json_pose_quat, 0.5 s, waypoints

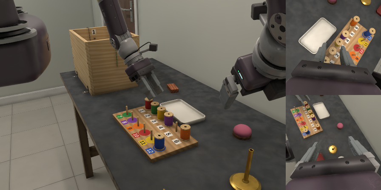R 481 -330 243, 39 56 -73, 92 -32 24, 94. L 472 54 96, 31 -53 -79, -86 -50 0, 45. Camera 111 -629 441, 38 83 -41, 90 -43 -3
{"right": {"position": [0.481, -0.330, 0.243], "rotation": [0.110, -0.732, -0.573, -0.350], "gripper": 0.094}, "left": {"position": [0.472, 0.054, 0.096], "rotation": [0.162, 0.820, -0.471, 0.282], "gripper": 0.045}}

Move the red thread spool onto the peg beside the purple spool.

{"right": {"position": [0.481, -0.329, 0.243], "rotation": [0.109, -0.733, -0.574, -0.350]}, "left": {"position": [0.471, 0.093, 0.095], "rotation": [0.161, 0.821, -0.475, 0.273]}}
